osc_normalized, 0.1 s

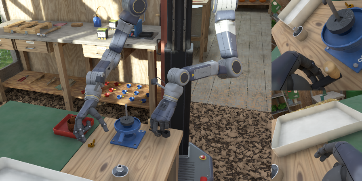R 639 -277 99, 48 53 -70, 73 -69 -3, 80, tips 15 -1 125, 24 94 125, 7 94 125, -10 40 66, -21 39 60. L 521 -45 45, 0 0 -100, -87 49 0, 11, tips 15 -32 124, 24 -58 126, 6 -59 125, -10 -43 56, -22 -42 51. Base. Camera 1428 67 723, -86 -19 -47, -19 98 -5

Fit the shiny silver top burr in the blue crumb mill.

[0.120, 0.112, -0.031, 0.012, -0.023, 0.094, -0.67, 0.000, 0.000, 0.000, 0.000, 0.000, 0.000, 0.000, 0.000, 0.000, 0.000, 0.000, 0.000, 0.000, 0.000, 0.000, 0.000, 0.000, 0.000, 0.000, 0.000, 0.000, 1.00, 0.000, 0.000, 0.000, 0.000, 0.000, 0.000, 0.000, 0.000, 0.000, 0.000, 0.000, 0.000, 0.000, 0.000, 0.000, 0.000, 0.000, 0.000]
